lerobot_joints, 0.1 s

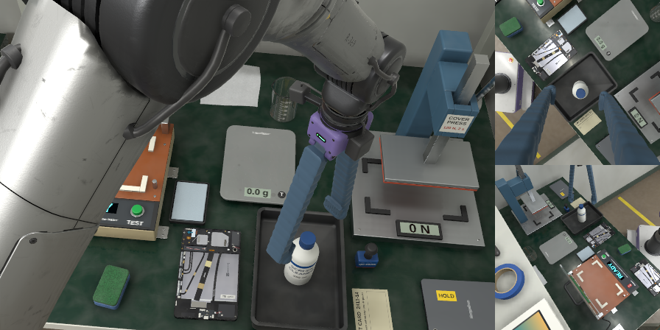R joints 82 39 99 0 43 -82, 129 -708 207, 0 1 -100, 0 -100 -1, 118. Torso joints 231. Camera -155 -232 1103, 41 -43 -80, -66 -75 6
{"j1.pos": 82.1, "j2.pos": 38.8, "j3.pos": 98.5, "j4.pos": 0.1, "j5.pos": 42.9, "j6.pos": -82.3, "grip.pos": 62, "t1.pos": 231.2}

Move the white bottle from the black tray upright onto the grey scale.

{"j1.pos": 82.1, "j2.pos": 39.3, "j3.pos": 98.5, "j4.pos": 0.1, "j5.pos": 42.5, "j6.pos": -82.2, "grip.pos": 62, "t1.pos": 231.2}
